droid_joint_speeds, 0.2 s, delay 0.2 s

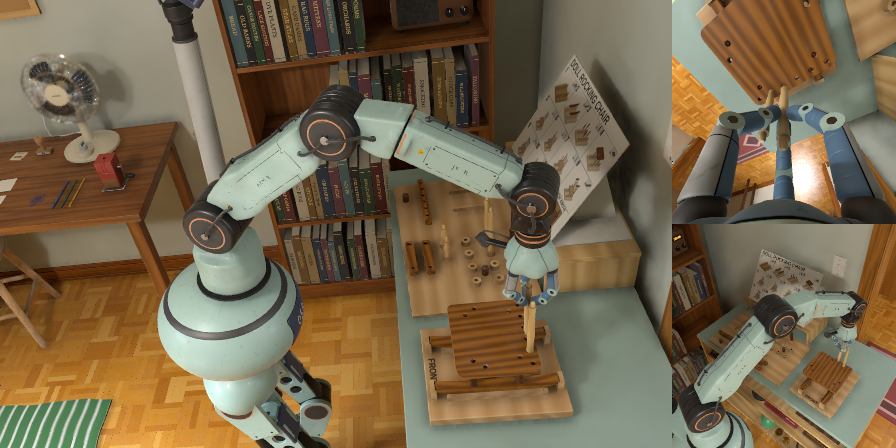R joints 18 41 69 2 66 -49, 587 -184 246, 0 1 -100, 87 50 1, 8, tips 0 -12 146, 10 6 146, -10 5 146. Torso joints 320. Base. Camera 379 -1042 1165, -11 77 -63, 99 2 -15

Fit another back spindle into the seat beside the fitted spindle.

[-0.02, 0.06, -0.05, -0.04, 0.02, 0.04, 1.00, 0.000, 0.000, 0.000, 0.000, 0.000, 0.000, 0.000, 0.000, 0.000, 0.000, 0.000, 0.000, 0.00]
